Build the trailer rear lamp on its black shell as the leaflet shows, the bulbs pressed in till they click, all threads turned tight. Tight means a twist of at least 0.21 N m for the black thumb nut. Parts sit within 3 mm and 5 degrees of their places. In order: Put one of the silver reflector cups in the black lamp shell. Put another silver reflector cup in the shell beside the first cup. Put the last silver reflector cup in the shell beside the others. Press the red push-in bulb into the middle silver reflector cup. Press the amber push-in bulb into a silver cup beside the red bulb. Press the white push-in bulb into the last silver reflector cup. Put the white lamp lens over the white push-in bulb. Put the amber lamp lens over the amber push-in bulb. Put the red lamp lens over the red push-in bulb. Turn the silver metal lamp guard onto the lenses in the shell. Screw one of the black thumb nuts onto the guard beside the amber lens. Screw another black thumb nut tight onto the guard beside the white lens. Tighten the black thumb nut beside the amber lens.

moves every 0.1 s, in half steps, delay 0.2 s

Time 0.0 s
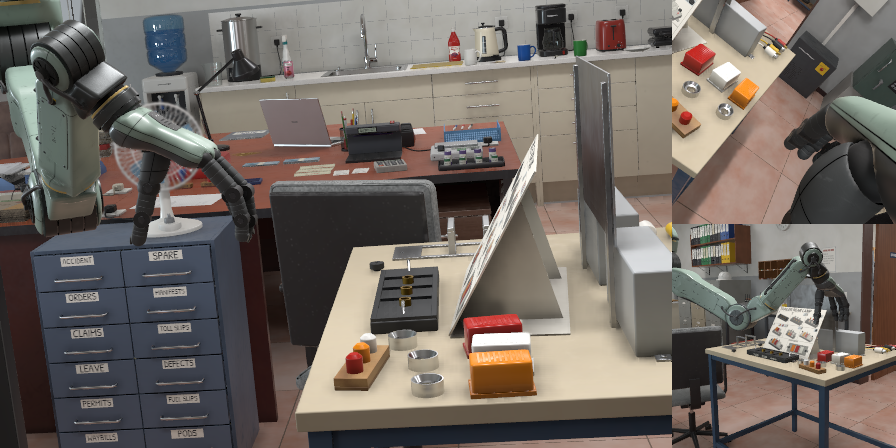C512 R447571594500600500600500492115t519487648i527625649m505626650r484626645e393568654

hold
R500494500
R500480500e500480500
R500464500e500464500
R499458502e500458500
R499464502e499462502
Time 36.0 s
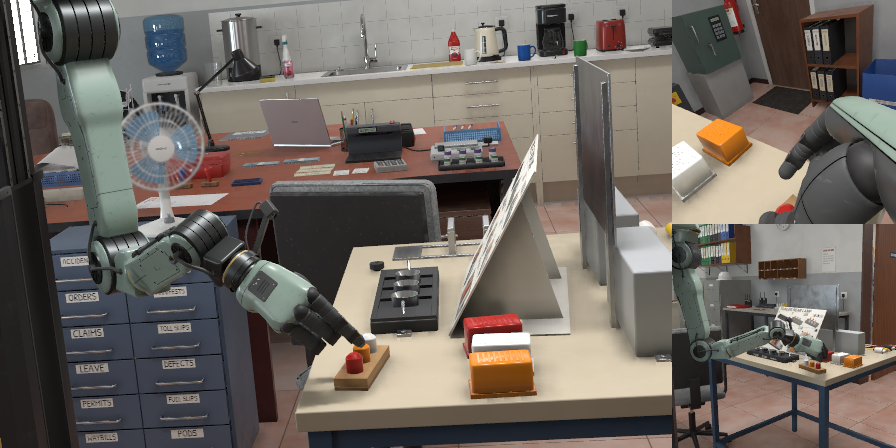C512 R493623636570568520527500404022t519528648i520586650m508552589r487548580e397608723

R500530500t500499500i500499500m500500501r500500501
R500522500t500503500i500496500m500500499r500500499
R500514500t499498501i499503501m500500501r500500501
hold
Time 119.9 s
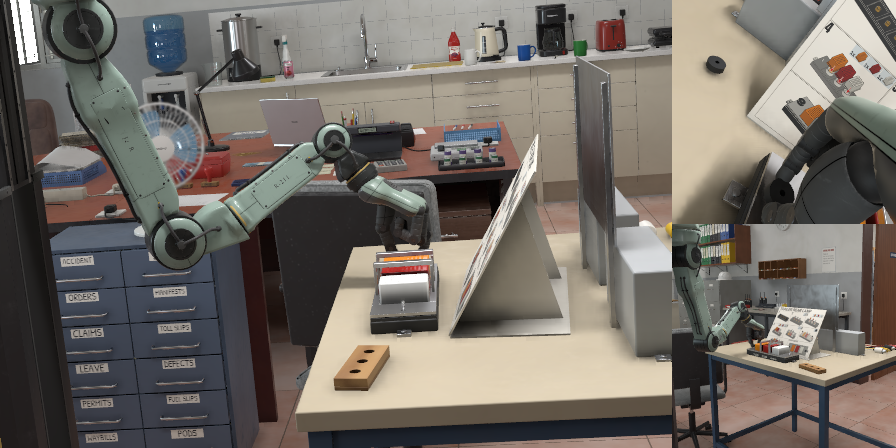C512 R523628770501600499599499483010t520537648i521578650m508554576r487551567e418605746

R498498499t501506498i501493498
R497496497t501500500i500499500
Rt500499500i500501500
R498498499502500501500
Rt500499500
Rt500498500i500500499
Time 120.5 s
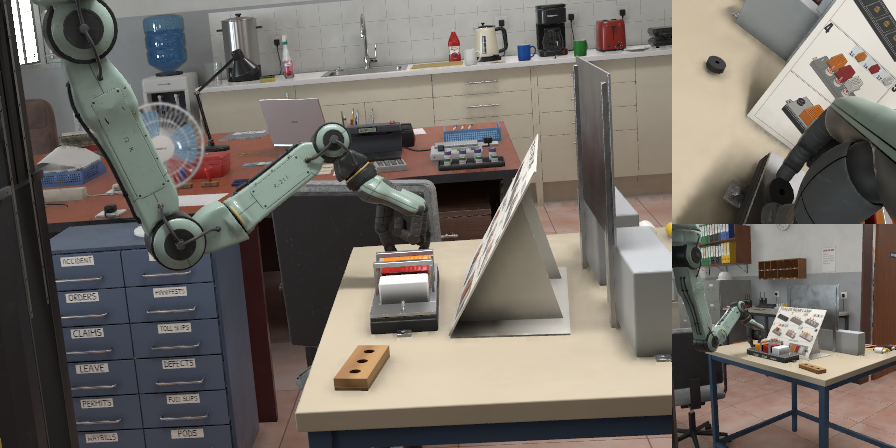C512 R523628769500600500599500483013t520535648i521581650m508554576r487551567e418605745

Rt500497500i500501499
hold
R497498503
R483498517
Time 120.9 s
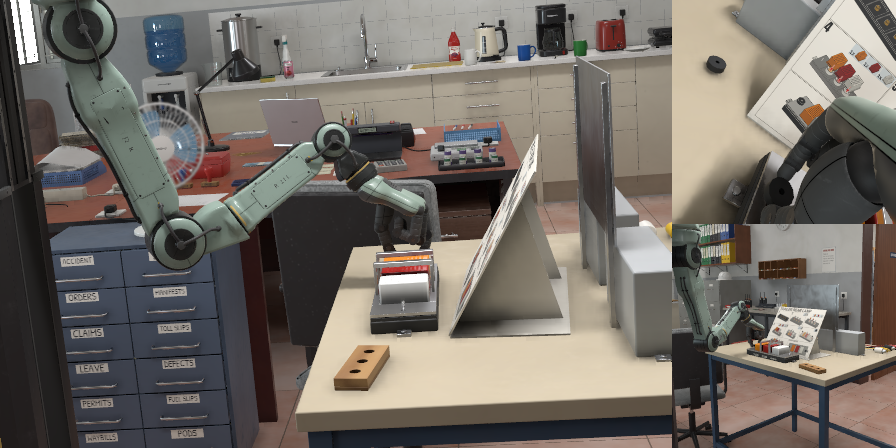C512 R523628769500600500599500483016t520533648i521582649m508554576r487551567e418605745

R469500524
R469502487i500496500
R484502447i501489500
R527504452i501483499
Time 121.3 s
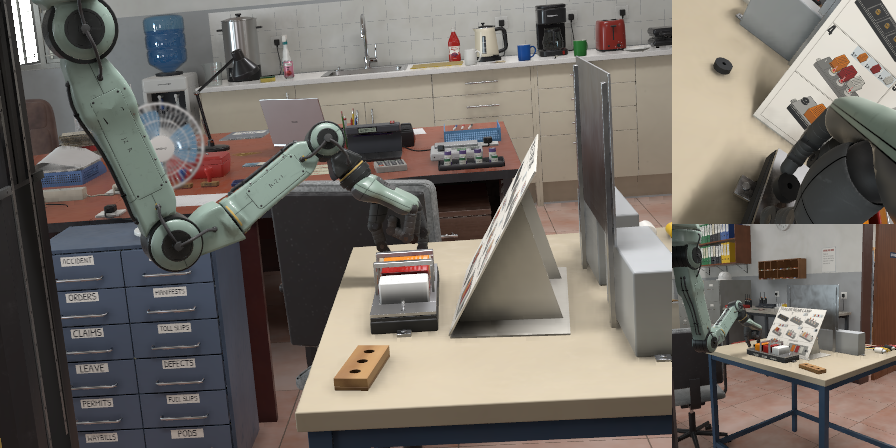C512 R519627769501600500599499483022t520533648i520594651m508554576r487551567e414606745

R566502490i502485498
R563500537t500499500i501496499m500499503r500499503
R524500567i499502500m500499506r500498506
R471500554t510509500i499505501m500499506
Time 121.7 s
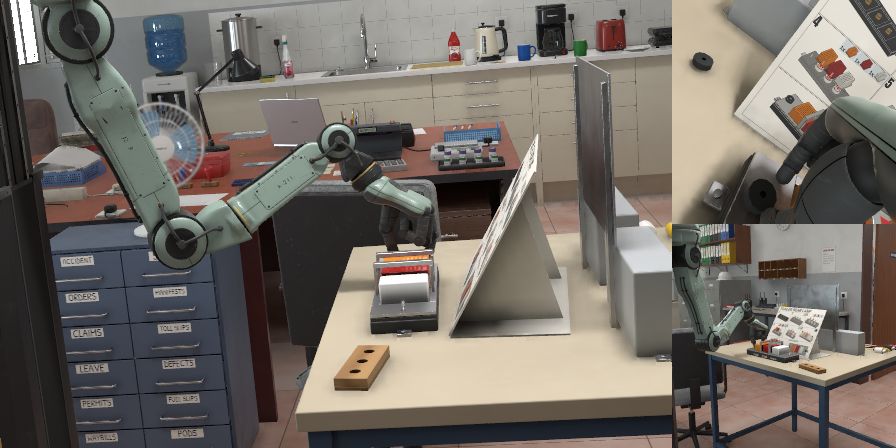C512 R528628767499600500599501483024t511523648i521577649m508554577r487551568e422603746

R433500514t511515499m500500502
R438502461t503505500m500500503r500499503
R474500431t499500500r500499504
R528504442i499489498m500500505
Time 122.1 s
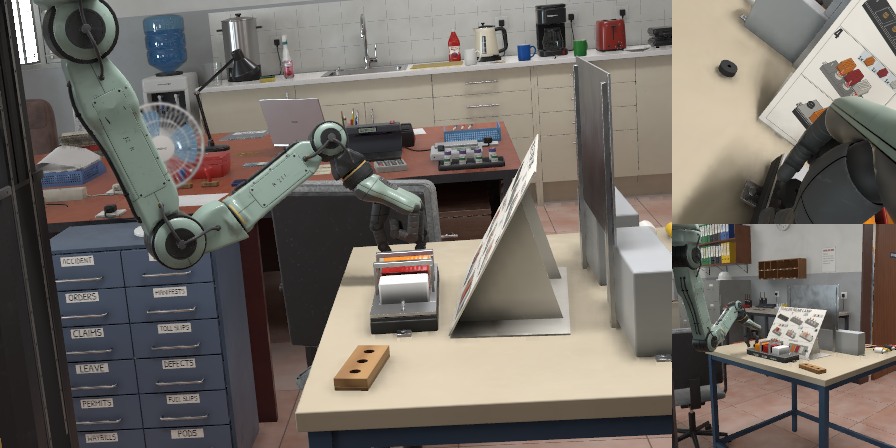C512 R519627770501600500599499484022t521532648i521595652m508553583r487549574e414606745

R567502488i500486498
R562500539i500496499r500500501
R523500569i499500500m500500502r500500502
R469500552t510509500
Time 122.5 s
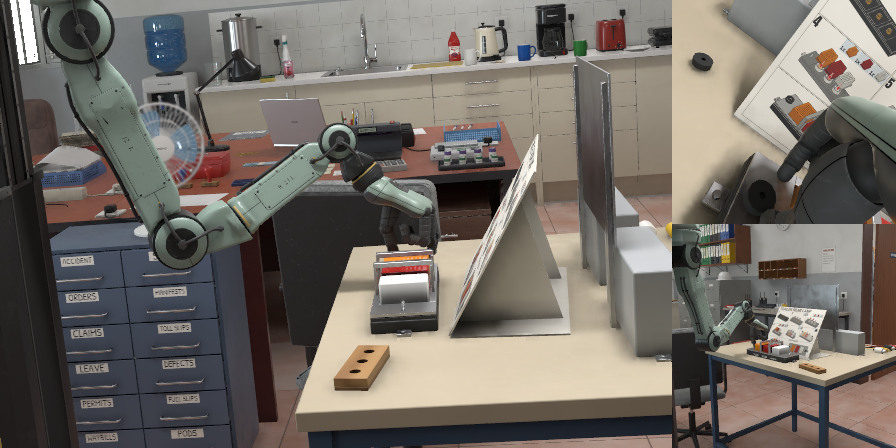C512 R528628767499600500599501484025t510522648i520580650m508553587r487548577e422603746

R433500512t511515500r500500501
R438500461t503505500i500501500m499500501
R474500431t500501500r500500501
R526504444t498498500i499489499m500500501
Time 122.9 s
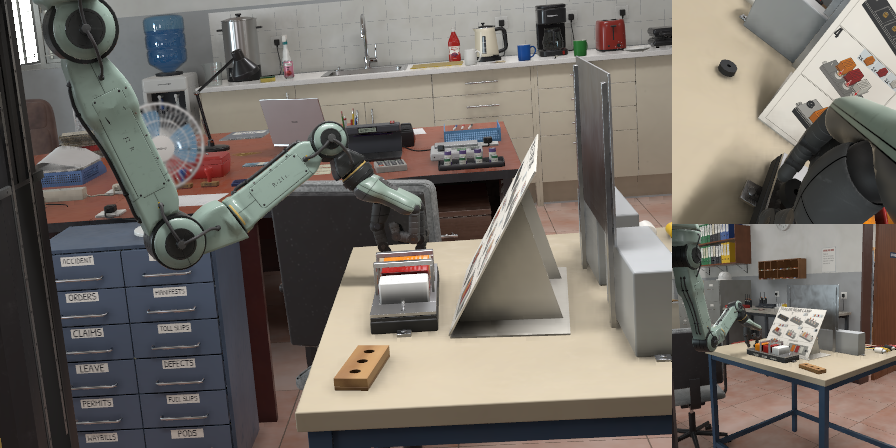C512 R519627770501600500599499484022t521532649i521595651m508552588r487548579e414606745

R567502488i500487498
R562500539i500496499m500500501
R523500569i500499500
R469500552t511510500i500502501
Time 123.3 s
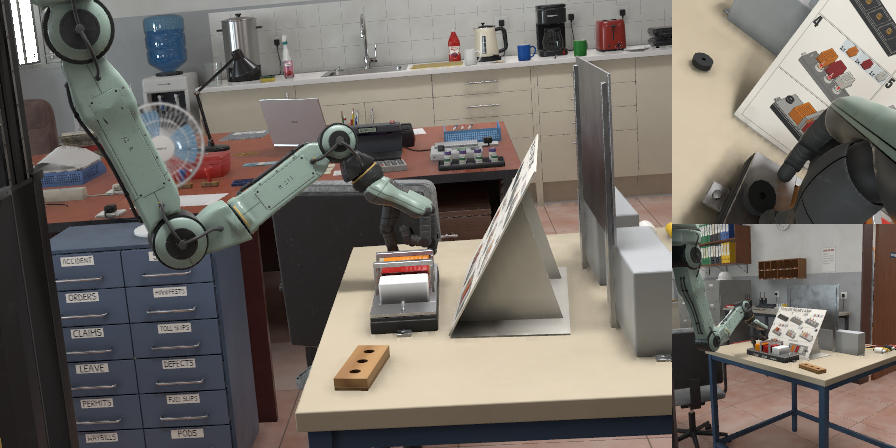C512 R528628769499600500599501484029t509518649i520580649m508552589r487548580e422603746

R431502510t511515499
R438502461t503505500
R476498433t499500500
R528504442i499488498
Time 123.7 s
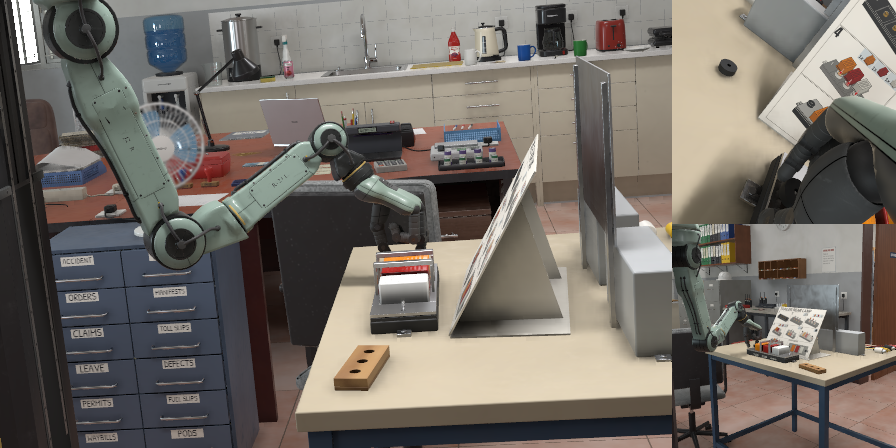C512 R519627772501600501599499484021t521532648i522593652m508552589r487548580e414606745

R566502487i500486498
R560500537i499496499
R523500569i499500500
R469498555t509509500
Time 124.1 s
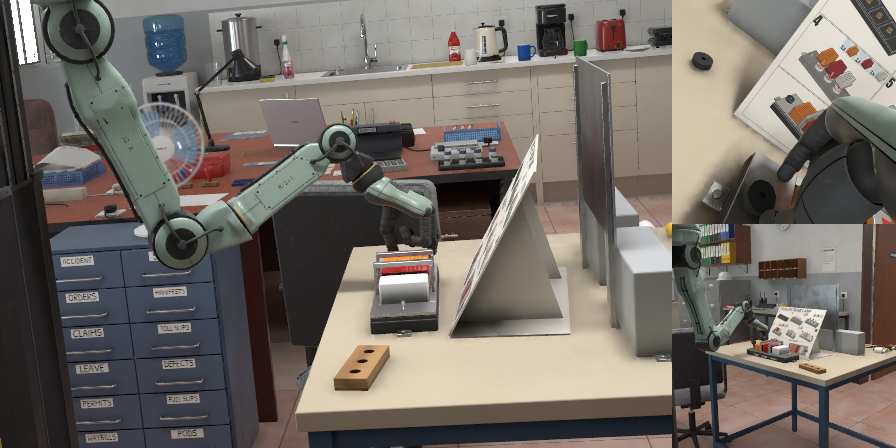C512 R528628767499600500599501484025t511522649i520580650m508552589r487548580e422604746

R432500513t511515499
R437502460t503505499i500501500
R474500431t500501500
R528504442t498498500i499489498
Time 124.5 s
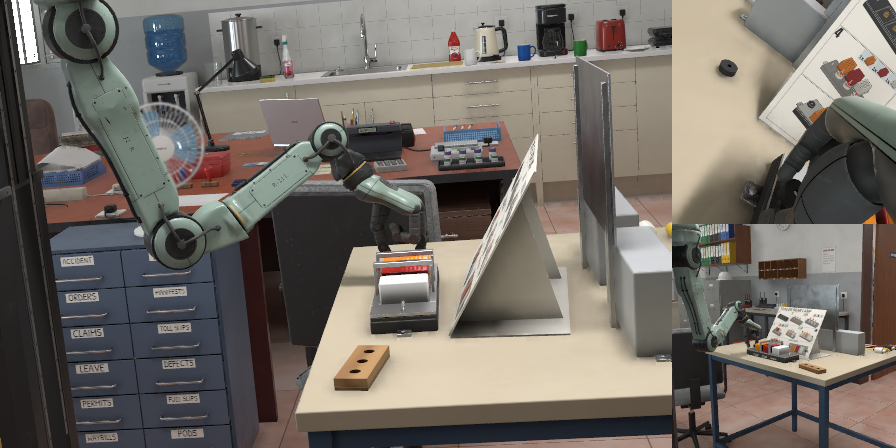C512 R519628770501600500599499484023t521532648i521595651m508552589r487548580e414606745

R566502487i500487498
R560500537i500496500
R523500569i500500501
R468500554t510510500
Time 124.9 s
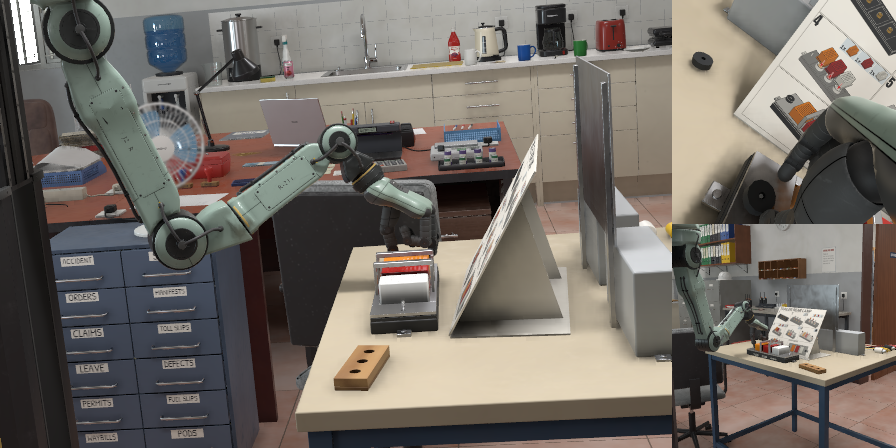C512 R528628769499600500599501484030t510518648i520581650m508552589r487548580e422604746

R430500512t510515500i500501500
R438500461t503505500
R471498434t499500500
R506504461i499488498
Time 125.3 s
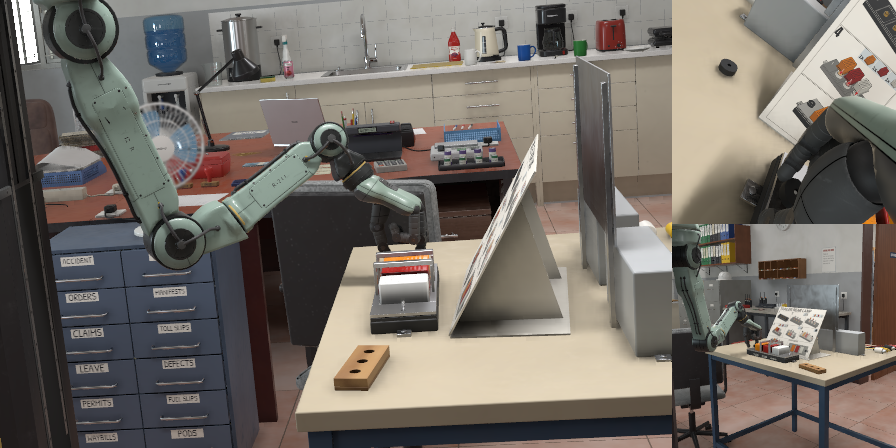C512 R519628772501600500599499484022t521532649i522593652m508552589r487548580e414606745

R529502512i500485498
R526500525i500490498
hold
hold
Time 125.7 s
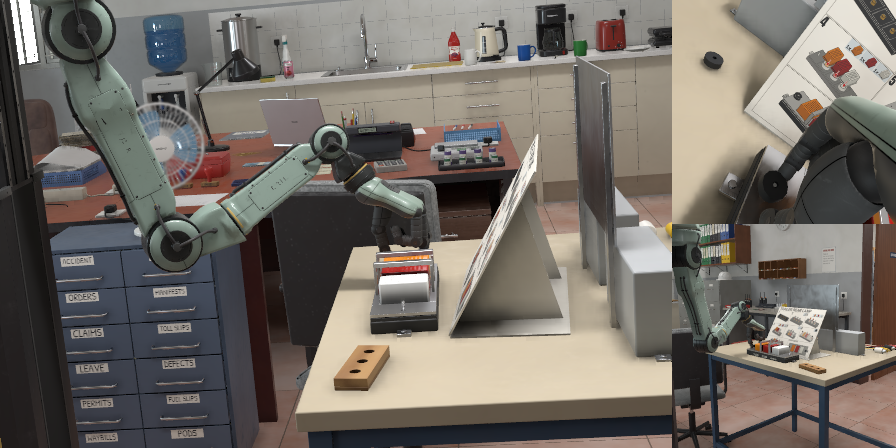C512 R523628769500600500599500483017t519530649i520580649m508552589r487548580e418605745

hold
R482498516i499498500
R467500527
R466500490
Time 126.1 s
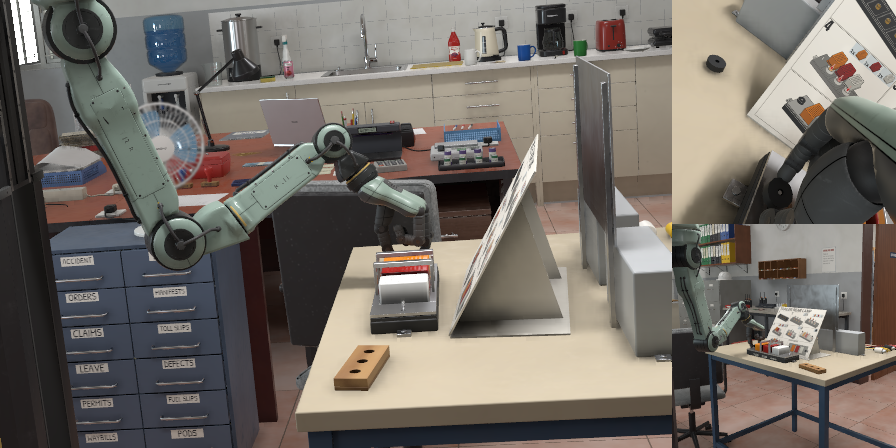C512 R521628771500600500599500483020t519530649i519586651m508552589r487548580e417605746

R481502445
R525504448i501483498
R566502487i502484497
R560500537i500497499
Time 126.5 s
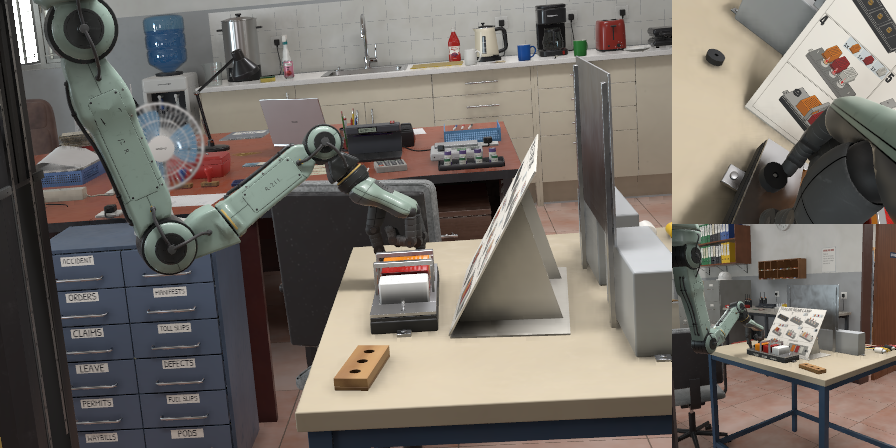C512 R521628765500600500599500484017t519530649i520581650m508552589r487548580e415606744

R523502569i499504501
R468500554t510509500i499506501
R432500513t511515500
R440502460t503505499
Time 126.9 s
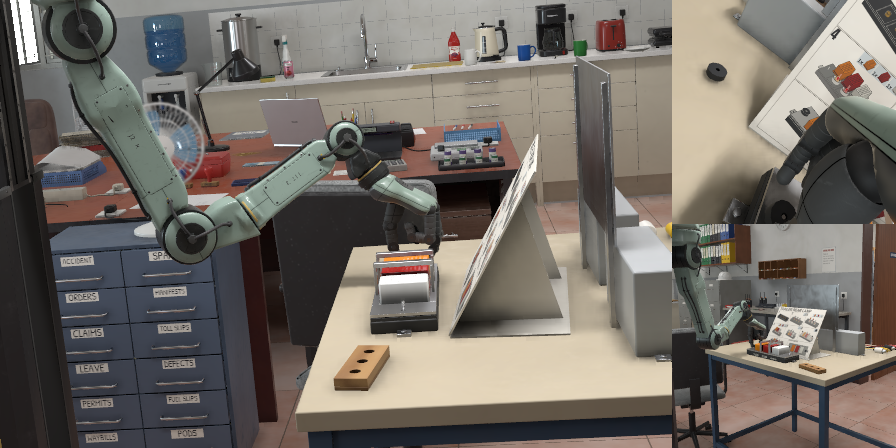C512 R523628774500600500599500484019t519529649i520580650m508552589r487548580e421604747

R475500430t500501500i500501500
R526504441t499498500i499489499
R566502487t499498500i500487498
R560500537t499499500i500496500
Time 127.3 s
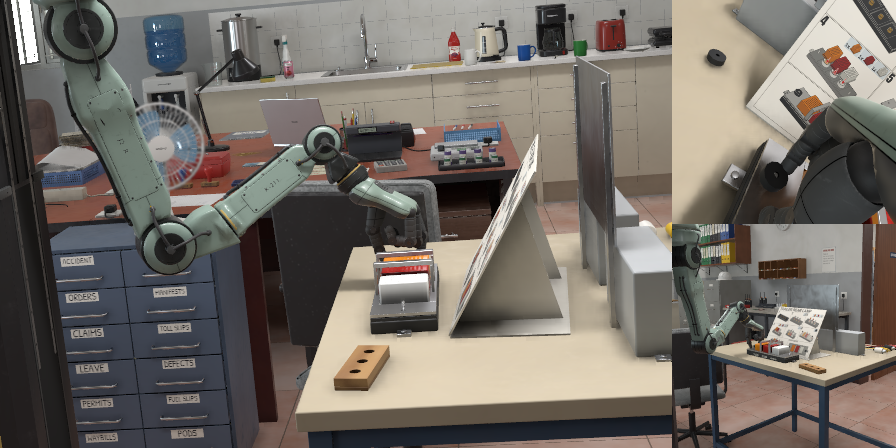C512 R521628765500600501599500484018t520531649i520585650m508552589r487548580e415606743

R523500569i499500500
R471500554t509510500
R431500510t509515499
R437502460t503505500
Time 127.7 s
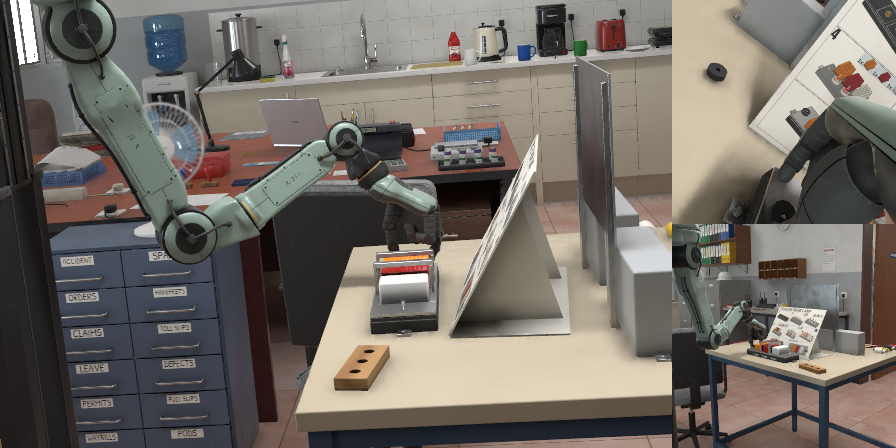C512 R526628774500600500599500484021t518527649i520582650m508552589r487548580e421604747

R476500433t499500500
R526504444i499488498
R567500488t499498500i501487498
R562500539i500496500
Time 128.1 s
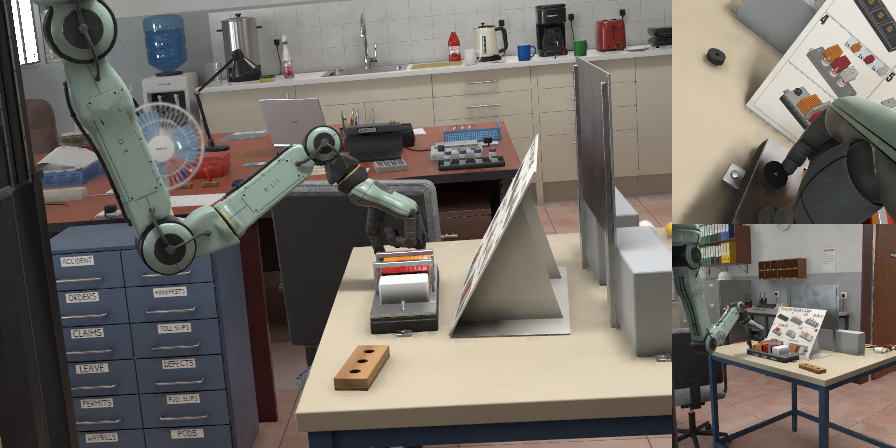C512 R523628764500600501599500484017t519531649i520583650m508552589r487548580e415606743

R523502569i500500501
R469500552t510510500
R431500510t510515499i500501500
R438500461t502505499
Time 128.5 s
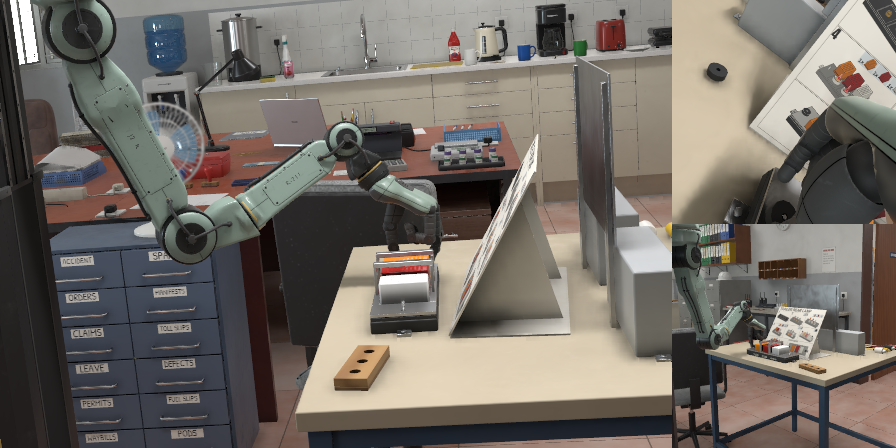C512 R526628774500600500599500484021t518527649i520582651m508552589r487548580e421604747

R476500433t499500500
R528504442i499489498
R566502487i500486498
R559500539i500496499
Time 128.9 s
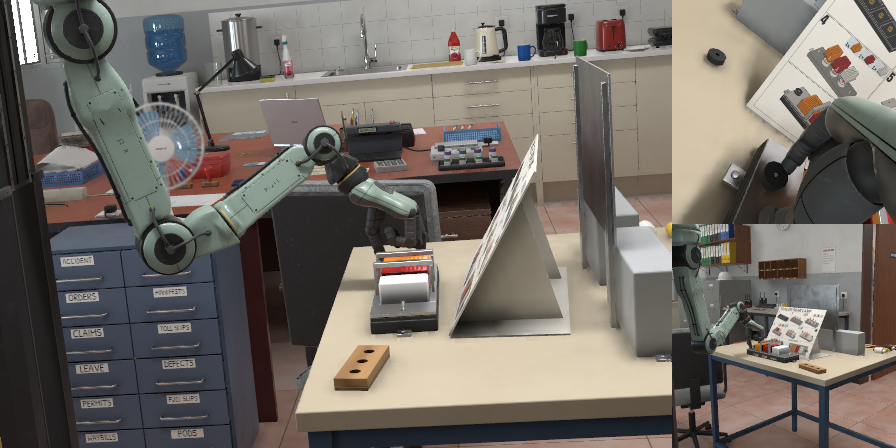C512 R524628764500600501599500484018t520531649i520583650m508552589r487548580e415606743

R523500569i499500500
R471500554t510509500
R432500513t511515499
R438502461t503505499i500501500
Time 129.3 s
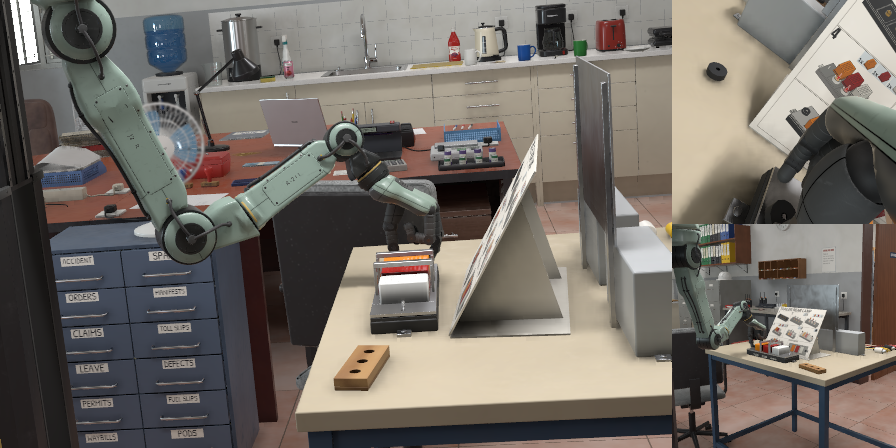C512 R526628774500600500599500484021t518527649i520581650m508552589r487548580e421604747

R471500434t500501500
R506504458t499498500i499489499
R529502512i500485498
R526498525t499499500i500490499
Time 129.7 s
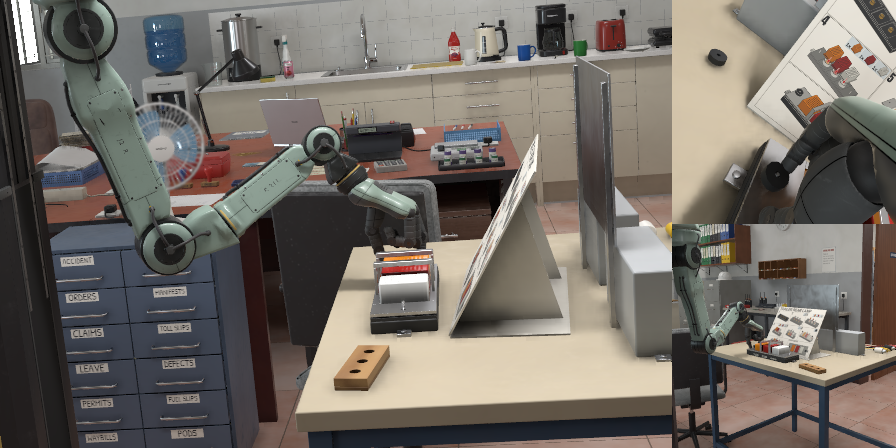C512 R520629766500600500599500484020t520531649i520587650m508552589r487548580e414606744

R510500513i500493499
R500500503
Ri500496499
Rt500498500i500498499
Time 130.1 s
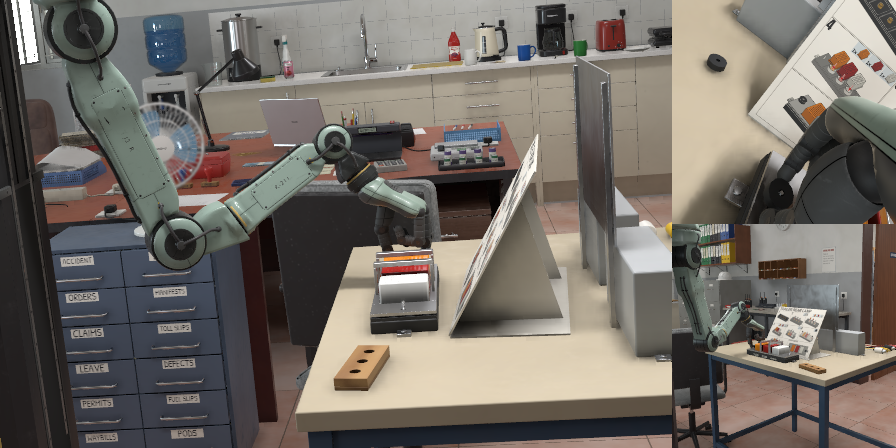C512 R523628769500600500599500483017t519530649i520581650m508552589r487548580e418605745

Rt500495500i499503499
R499494502t500492500i499508500
R500476500i499509500
R503458503i499507500
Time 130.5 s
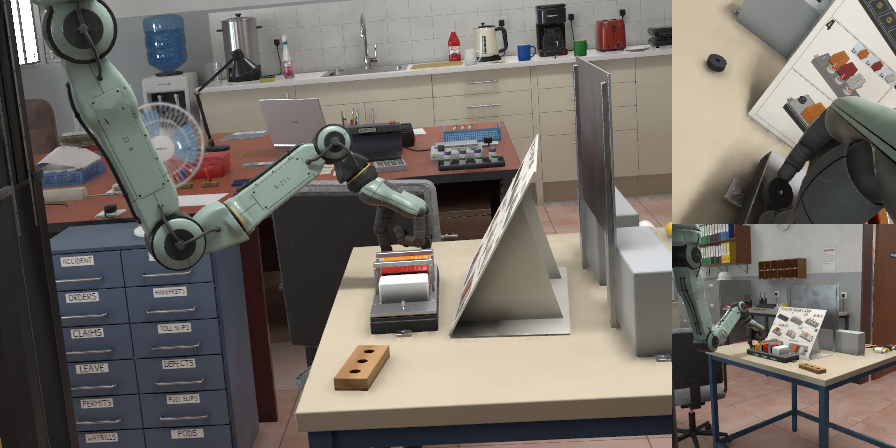C512 R523627770500600500599500483026t519524649i520586650m508552589r487548580e418605745

R513452519502502501500
R525454542504502501500i500501500
R538468563507502498500
R549484575510504498500
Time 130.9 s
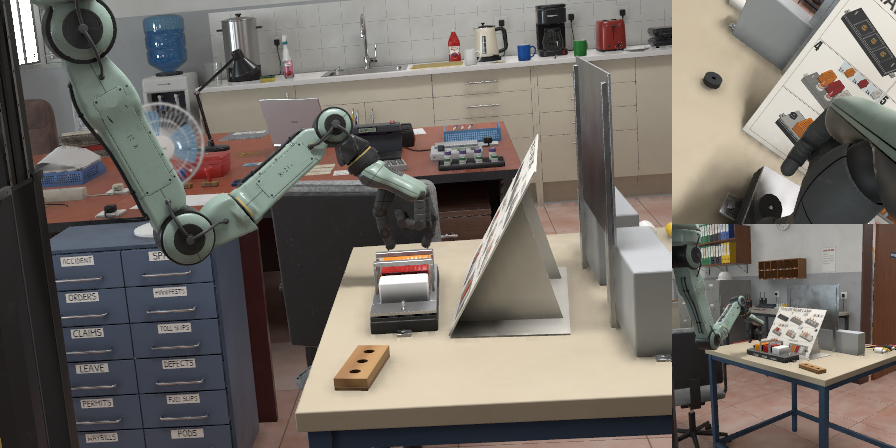C512 R526618774500600502598500482030t519522649i519590649m508552589r487548580e425602749

R559494576511504499500
R564498570513506497500
R574500562514506496500
R583500551514504496500
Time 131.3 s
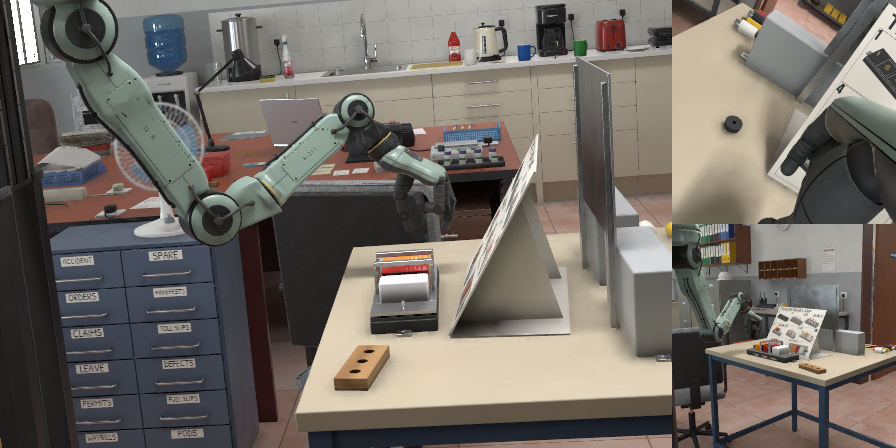C512 R539616791501600510598501479031t519522649i519591650m508552589r487548580e436596756

R589504540514504496500
R589512530511504496500
R576528522508504496500
R557544516
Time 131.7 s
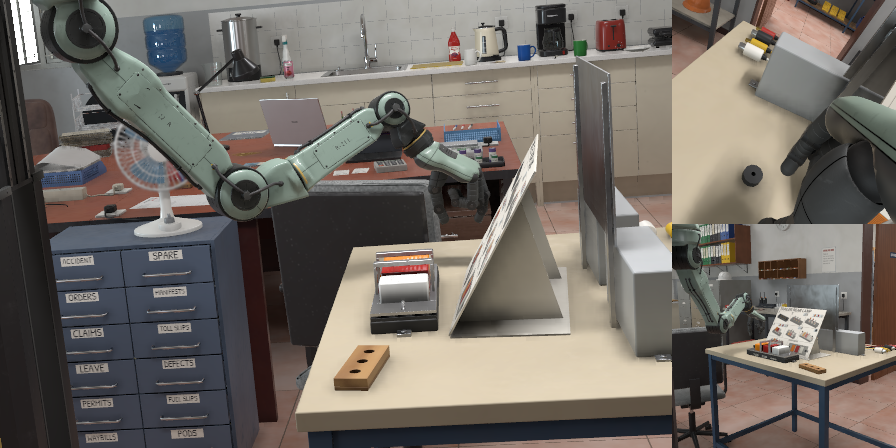C512 R561618801503598519597502476031t519522649i519591650m508552589r487548580e450585761

R532550509
R513544503
R504528498
hold
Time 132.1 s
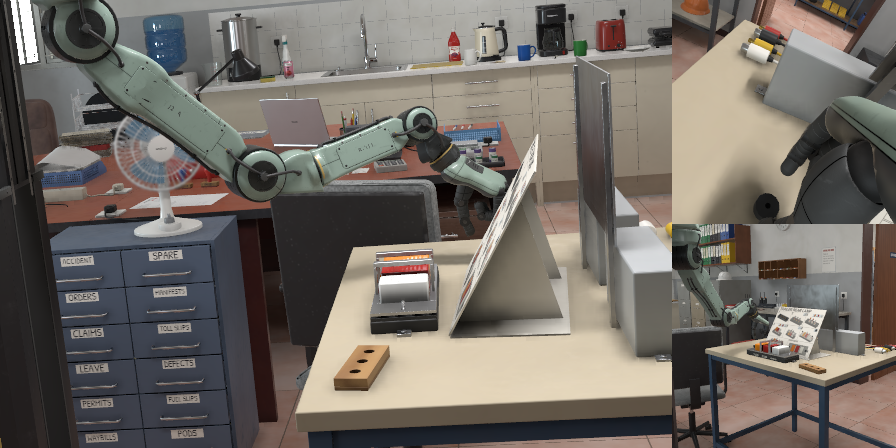C512 R567627803504598520597501475031t519522649i519591650m508552589r487548580e455580763

hold
hold
R501500498501500498500
R504500498
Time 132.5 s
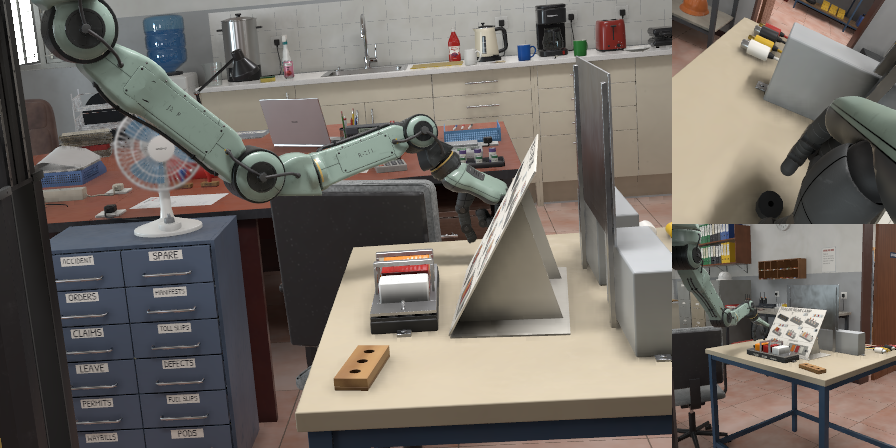C512 R567629803504598520597501475031t519522649i519591650m508552589r487548580e455581763

hold
hold
hold
R500514500498500499500t500504500i500498500
R501530498t500507500i500494500
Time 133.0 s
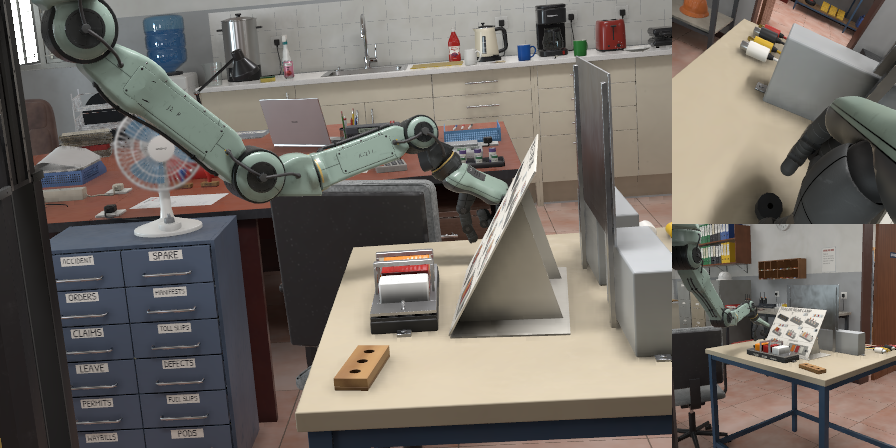C512 R568629803505598520597500475031t519522649i519591650m508552589r487548580e455581762

R498536499t500510500i501491500
R500532500t500511500i501489500
R500524500t500510500i501489500
R500512500t500502500i500496500
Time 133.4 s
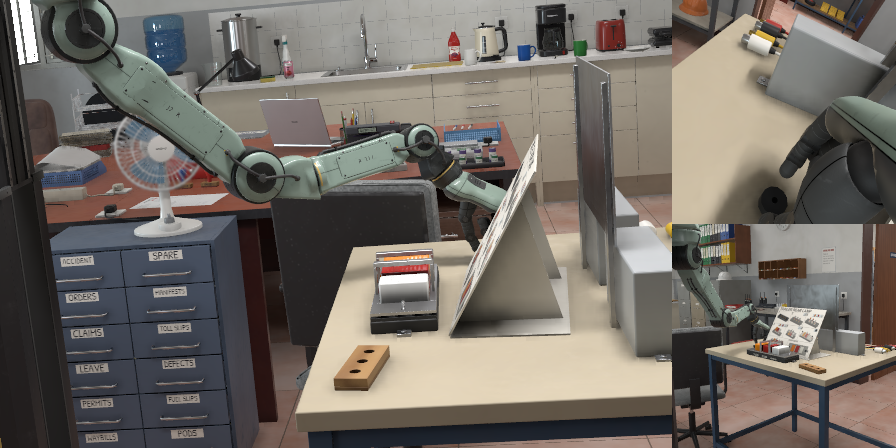C512 R568636803505598520597500475017t519531649i520582650m508552589r487548580e454581762

Rt500502499i500497499m500500499r500500499
R498504499t501508497i501492497m500500496r500500497
Rt502514496i502488496r500500496
Rt501513497m500500496
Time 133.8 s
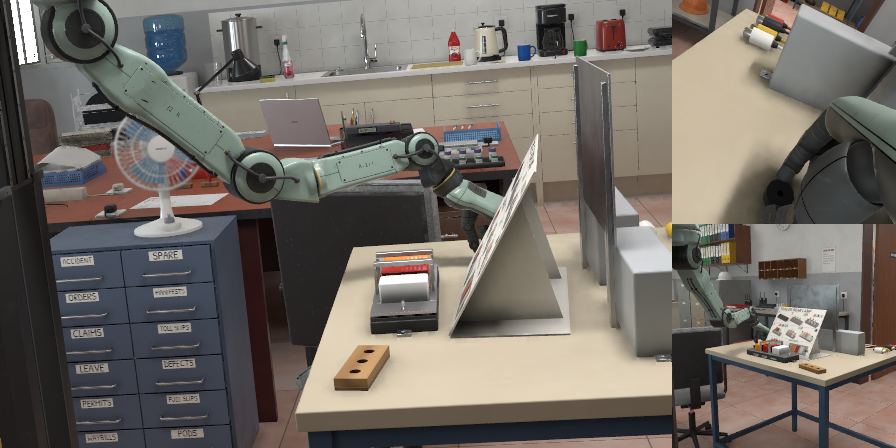C512 R568637803505598520597500475012t519534648i521578650m508552589r487548579e454581762

Rt501513497i502488497m500500496r500500497
R500496500m500500496r500500497
R500478500m500500496r500500497
R498458499m500500496r500501497
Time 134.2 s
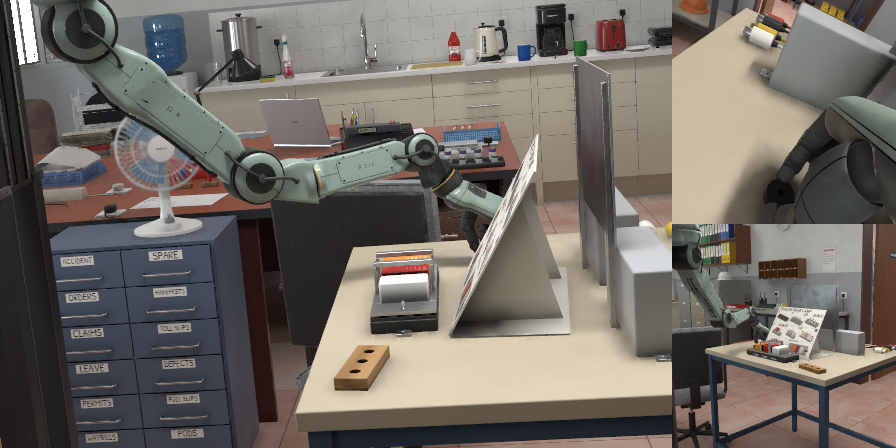C512 R568637803505598520597500475010t520536648i521578649m508553583r487548575e454581762

R495436493m500500496r500501497
R487422487
R475418474500498500500m500501497r500501497
R461424459500496500500
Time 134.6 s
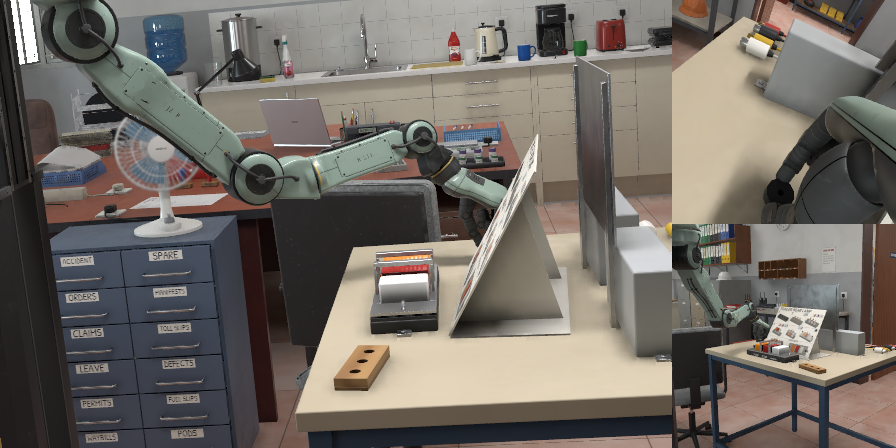C512 R567626802506598520597499475010t520536648i521578649m508553578r487549571e454582762

R450440445500494503500
R439456436500494503500r500502498
R433474428500494503500
R429488425500494503500
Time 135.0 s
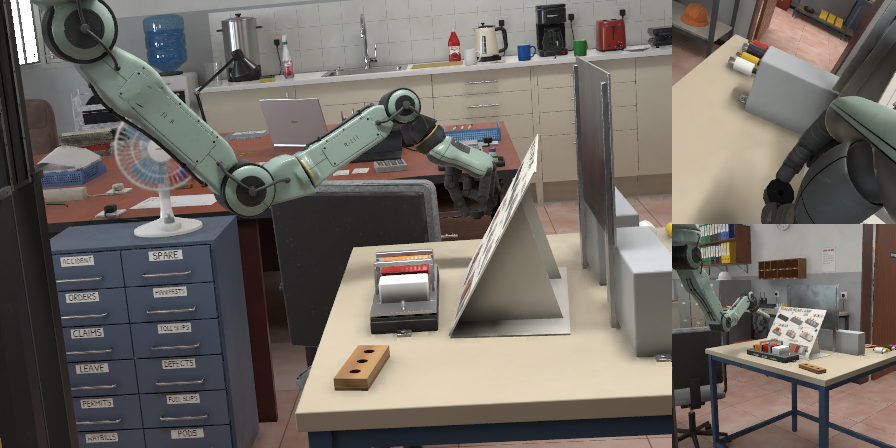C512 R555610790506598520598499478011t520536648i521578649m508554576r487551568e447589755

R431496424500494503500
R434500424499492502500
R437502419497492503500
R443502413499492504500
